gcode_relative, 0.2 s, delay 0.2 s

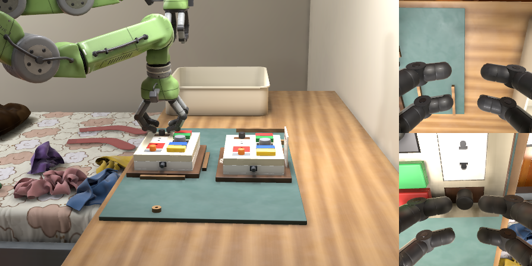R 451 150 66, 1 17 -99, -100 5 0, 23, tips 18 -19 130, 18 20 131, -18 19 130, -18 -19 131. L 474 386 259, 0 0 -100, 6 100 0, 26, tips 18 21 131, 18 -21 131, -18 -20 130, -18 21 131. Base. Camera 610 -1187 430, -5 96 -27, 100 4 -2

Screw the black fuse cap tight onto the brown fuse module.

T1 G91 G1 X-6.3 Y-3.5 Z-0.4 A0.0 B0.0 C20.3 S23.6
T2 G91 G1 X0.0 Y0.0 Z0.0 A0.0 B0.0 C0.0 S26.6
